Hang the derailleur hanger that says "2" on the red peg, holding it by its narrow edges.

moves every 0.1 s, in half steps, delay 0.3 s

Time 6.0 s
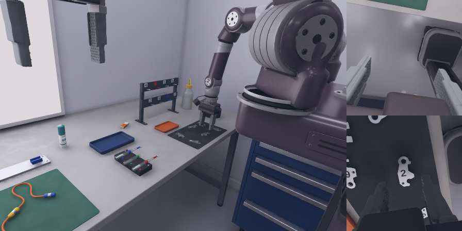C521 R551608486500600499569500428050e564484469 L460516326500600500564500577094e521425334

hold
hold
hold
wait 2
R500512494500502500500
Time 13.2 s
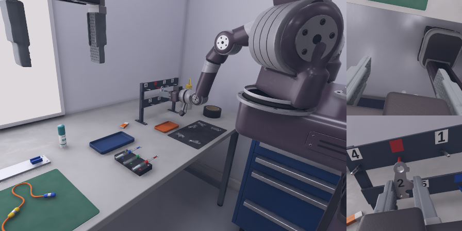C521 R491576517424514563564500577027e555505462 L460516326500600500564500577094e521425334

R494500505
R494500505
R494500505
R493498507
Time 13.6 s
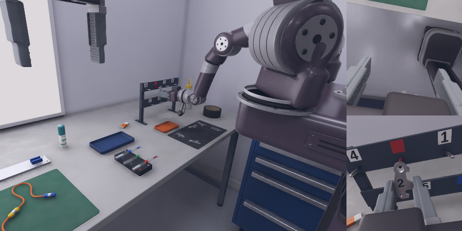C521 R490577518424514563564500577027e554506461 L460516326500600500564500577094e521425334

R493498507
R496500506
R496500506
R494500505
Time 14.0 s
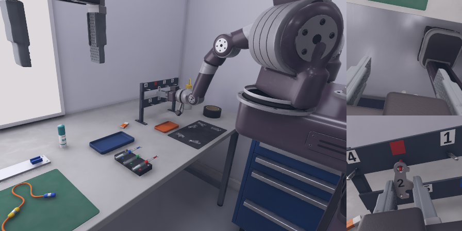C521 R487577520424514563564500577027e554508461 L460516326500600500564500577094e521425334

R494500505
R496500506
R496500506
R496500506
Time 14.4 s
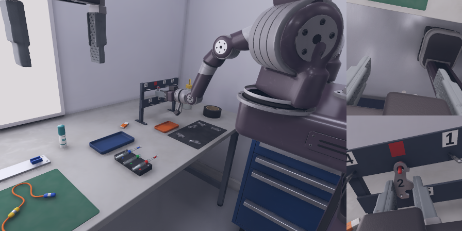C521 R486578521424514563564500577027e554509461 L460516326500600500564500577094e521425334

hold
hold
hold
hold
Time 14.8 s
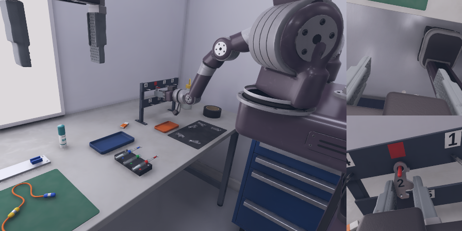C521 R484578523424514563564500577027e554511461 L460516326500600500564500577094e521425334

R502498498500500500523
hold
hold
hold
R506496496
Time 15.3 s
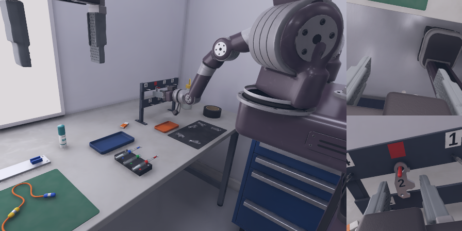C521 R484578523424514563564500577050e554511461 L460516326500600500564500577094e521425334

R515494489
R528492480
R545488466
R556484456502500500540
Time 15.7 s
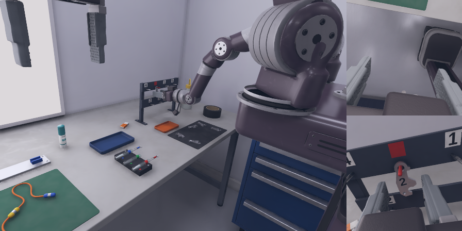C521 R485578522424514563564500577050e554510461 L460516326500600500564500577094e521425334

R560480453502500500540
R556480456500500502526
R545482466
R532486477
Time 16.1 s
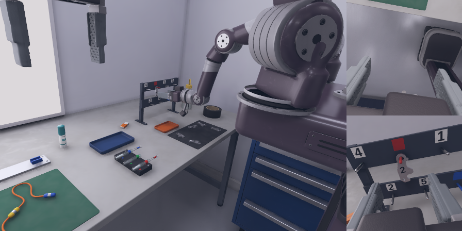C521 R495576514424514563564500577083e555503461 L460516326501600500564500577094e521425334

R515492487
hold
hold
hold
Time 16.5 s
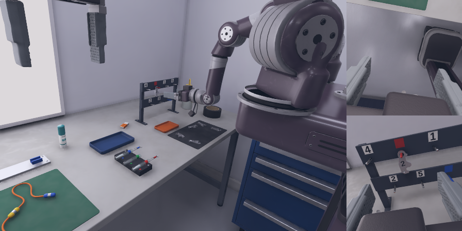C521 R503572507424514563564501577094e557497460 L460516326501600500564500577094e521425334

hold
hold
R502498500
hold
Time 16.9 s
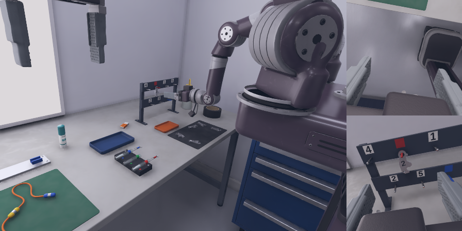C521 R503572507424514563564501577094e557497460 L460516326500600500564500577094e521425334

hold
hold
hold
hold
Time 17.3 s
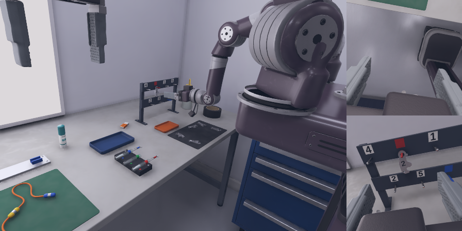C521 R503572507424514563564501577094e557497460 L460516326500600500564500577094e521425334

done
